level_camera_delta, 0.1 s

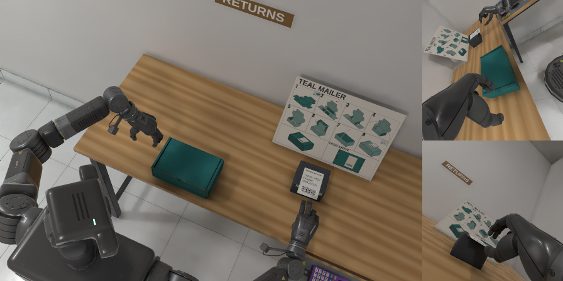R 402 1358 572, 33 43 84, 16 -90 40, 24, tips 16 27 125, 24 66 125, 6 67 125, -10 41 66, -22 39 59. L -174 1301 802, -10 99 1, -98 -10 16, 60, tips 15 -10 124, 24 -84 126, 6 -84 125, -10 -40 66, -21 -39 59. Base. Camera 2257, 4 85 53, 100 -5 0

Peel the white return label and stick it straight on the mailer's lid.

R511518532500500500501t500500500i500501500m500500500r500500500l500500500 L500500500500500500499t500500500i500500500m500500500r500500500l500500500 B500500500
